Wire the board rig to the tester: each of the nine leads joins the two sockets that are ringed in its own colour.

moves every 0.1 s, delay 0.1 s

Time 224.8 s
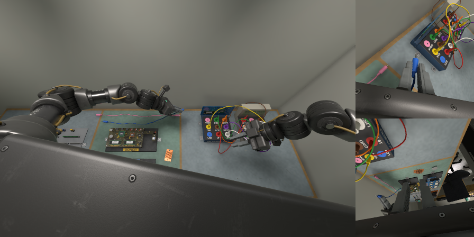C560 R559639298436577500500500400020e649572259 L509650350573566517550465421012e401596324 E512560

L565469499470470495500
L565473500468469495500
L564477499466466494500
L562479499465464494500
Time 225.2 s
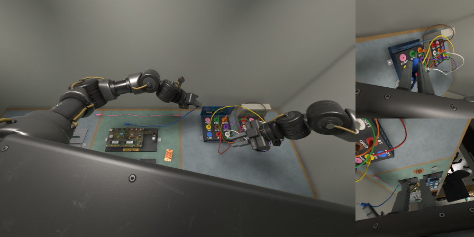C560 R559639298436577500500500400020e649572259 L534638350571569517570437466012e426596332 E512560

L555483496464462494500
L548486492464462493500
L537491486464460493500
L528495482464460493500
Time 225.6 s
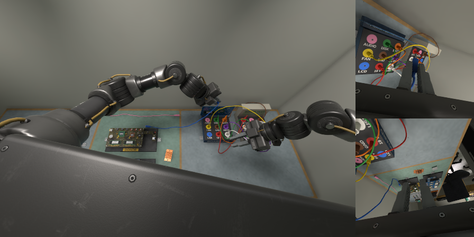C560 R559639298436577500500500400020e649572259 L555632348568571518564431534012e449597331 E512560

L516499478465460493500
L506503475465461493500e519519483
L493509471466461493500e508525480
L484516469467461493500e497525482
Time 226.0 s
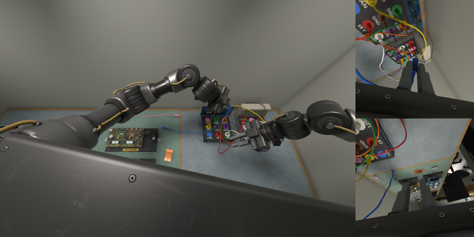C560 R559639298436577500500500400020e649572259 L560632340565574519525456586012e457605324 E512560

L474528467469462493500e483530479
L469539468473466494500e473536473
L471549474480476496500
L478554482489486498500
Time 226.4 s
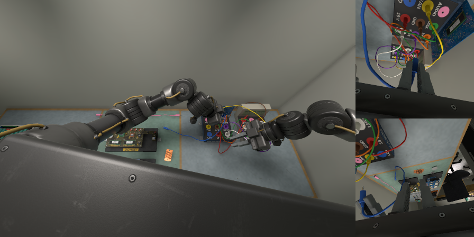C560 R559639298436577500500500400020e649572259 L551644327562576520477493597012e449618314 E512560

L487551491495494499500
L494544496
L498535500
L499529500
